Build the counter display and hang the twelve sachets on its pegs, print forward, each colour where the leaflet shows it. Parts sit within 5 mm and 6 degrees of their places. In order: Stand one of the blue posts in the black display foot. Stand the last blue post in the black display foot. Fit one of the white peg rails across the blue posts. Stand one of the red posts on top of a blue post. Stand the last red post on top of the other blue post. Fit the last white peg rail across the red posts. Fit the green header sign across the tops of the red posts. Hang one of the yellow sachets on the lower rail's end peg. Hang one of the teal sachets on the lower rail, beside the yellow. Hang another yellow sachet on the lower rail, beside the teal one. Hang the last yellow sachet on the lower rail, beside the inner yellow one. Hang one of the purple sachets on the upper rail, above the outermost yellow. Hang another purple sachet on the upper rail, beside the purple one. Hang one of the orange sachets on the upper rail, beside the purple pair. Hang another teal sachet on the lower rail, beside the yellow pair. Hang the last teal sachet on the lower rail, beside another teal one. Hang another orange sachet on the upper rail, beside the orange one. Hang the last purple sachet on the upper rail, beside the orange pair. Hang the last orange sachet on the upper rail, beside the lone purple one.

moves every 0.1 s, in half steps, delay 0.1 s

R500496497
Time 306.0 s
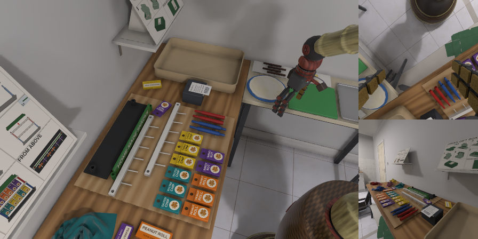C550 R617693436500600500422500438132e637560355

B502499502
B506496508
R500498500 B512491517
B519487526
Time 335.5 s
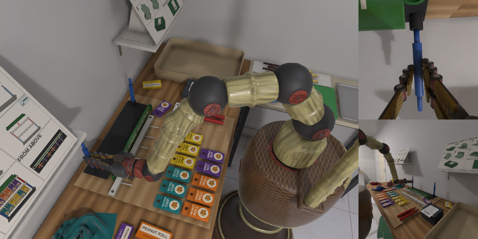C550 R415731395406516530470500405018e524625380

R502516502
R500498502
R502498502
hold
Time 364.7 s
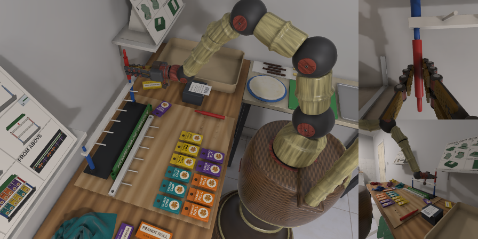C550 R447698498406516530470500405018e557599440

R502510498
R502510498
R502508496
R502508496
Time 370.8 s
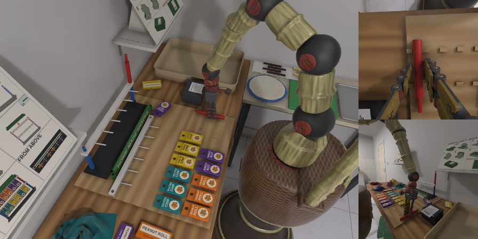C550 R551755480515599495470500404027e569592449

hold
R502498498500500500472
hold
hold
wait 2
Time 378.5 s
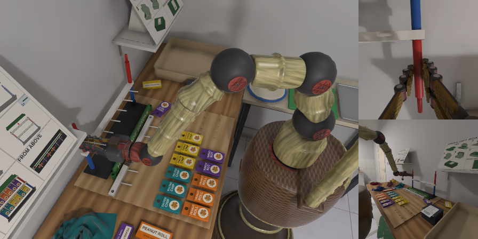C550 R415703395406516530470500405018e536603382

hold
R502496502500500500500
R502496502
hold
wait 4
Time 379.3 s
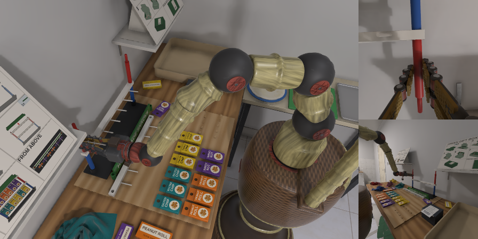C550 R415703395406516530470500405018e536603382

hold
R502496502500500500511
hold
hold
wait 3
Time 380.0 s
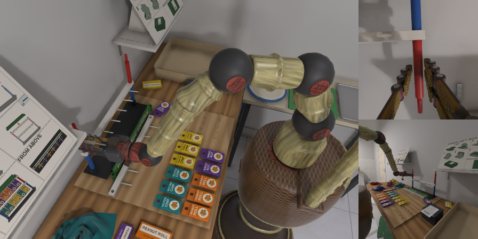C550 R415704395406516530470501405029e536603382

R504494500
R510492498
R520490495
R536484495502500498500
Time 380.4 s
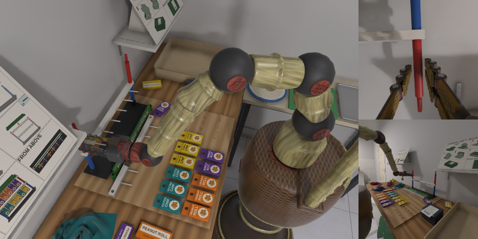C550 R416703395406516530470501405029e537602381

R552480494504498492500
R556484500510494484500
R552496510515490476500
R551506521521482467500
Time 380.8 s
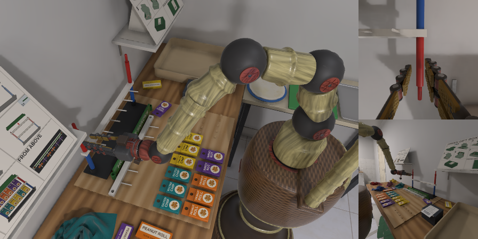C550 R426701394407523528474509404029e545594382

R553512526523472461500
R559512528523462457500
R565514530521458455500
R571516534525462451500
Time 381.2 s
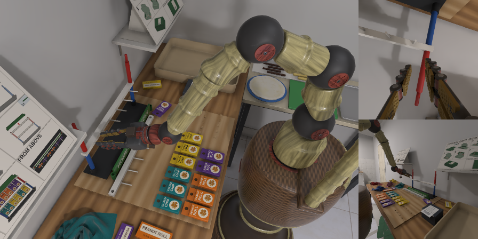C550 R437704399412545512502528404029e555583391

R573522538529468449500
R567526536531470449500
R561534536531470449500
R547540537530470447500
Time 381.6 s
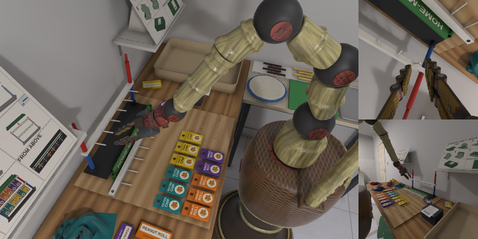C550 R450710406430571506534541415029e561576396

R537546539526468447500
R525552537522464447500e455524519
R517560540519462449500e437538524
R507568538513460450500e421554526
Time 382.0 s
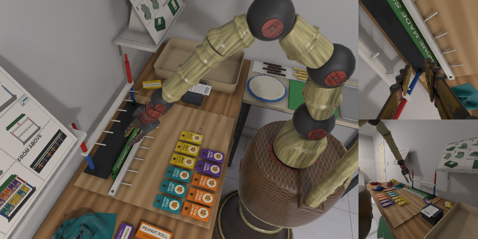C550 R456721413457590506566536434029e554579400

R497570534511458452500e409566527
R493570530505460456500e411576527
R491560526503464462500
R495548522499472470500
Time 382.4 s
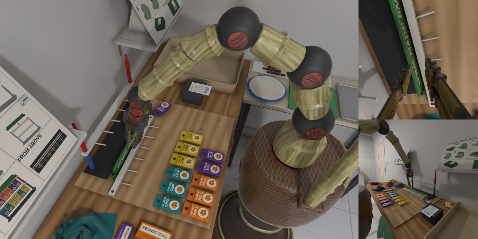C550 R454735420486599502590513457029e538592405

R499536518497476476500
R498524512498484484500
R500514508500490490500
R500504504500496496500
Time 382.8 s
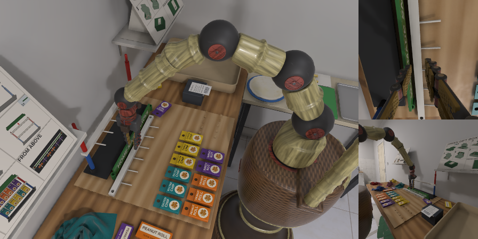C550 R453741422499600500595501468029e532599407

hold
hold
R502506500
R502518500
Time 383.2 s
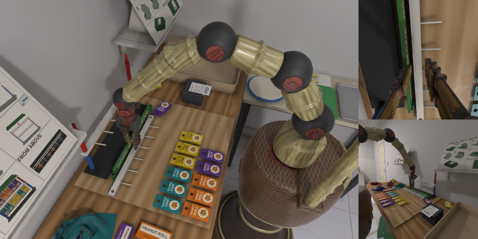C550 R453742422500600500595500470029e530601408

R502534500500498500500
R502540502
R504540502
R504536502
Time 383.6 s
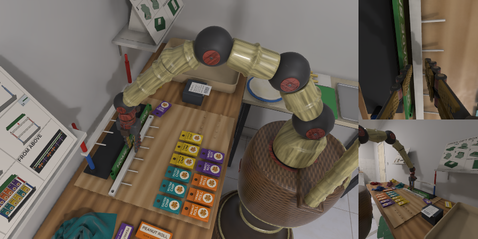C550 R453750422501600500596499470029e527606408

R500522502
R504520500
R502516500
R502514500
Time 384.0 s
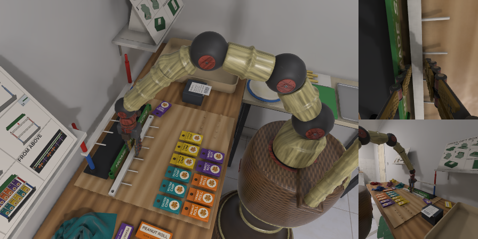C550 R453754422501600500596499470029e526609408

R502506502
hold
hold
hold
hold
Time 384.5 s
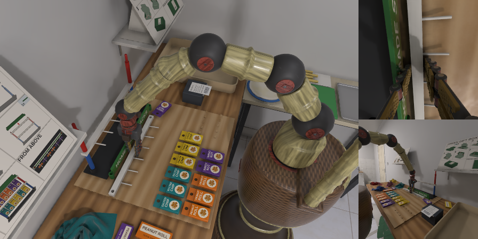C550 R453756422500600500596500470029e525610409

R502498500500500500470
hold
hold
hold
hold
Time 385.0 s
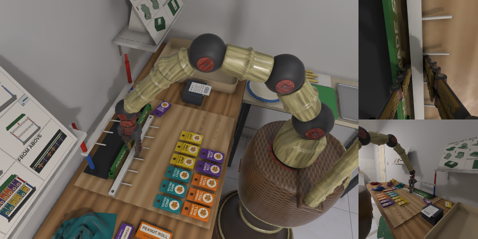C550 R453756422501600500596500470029e525610409

hold
hold
hold
hold
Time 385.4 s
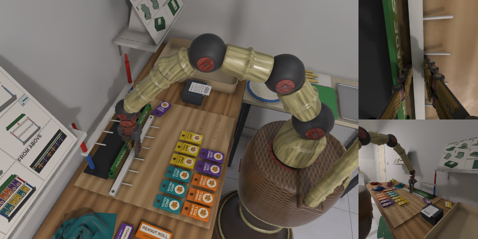C550 R453756422500600500596500470023e525610409

hold
R502490502
R502478502
R502456502
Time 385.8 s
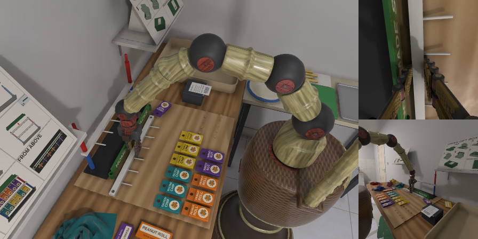C550 R453756422501600500596500470023e526609408

R504434502
R502416504
R504406508
R504394516
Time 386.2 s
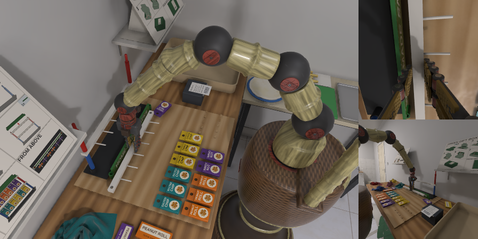C550 R453743423500600500596500470023e531600408

R507378524
R507364530
R511356532
R511354532
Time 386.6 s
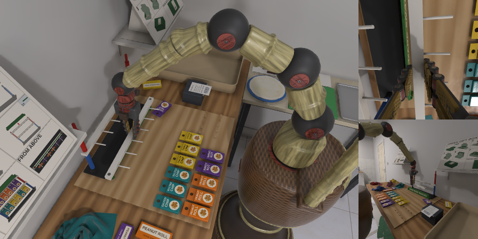C550 R454722426500600500596500470023e538590408

R509352532
R509354534
R507354536
R497364536
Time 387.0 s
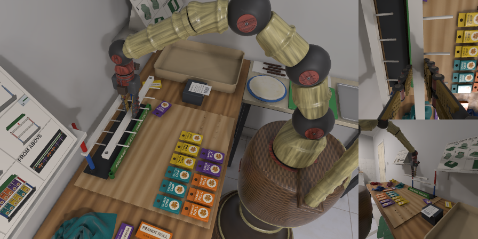C550 R456690433500600500595500470023e551577409

R479380537
R453410539
R425442540
R409474539
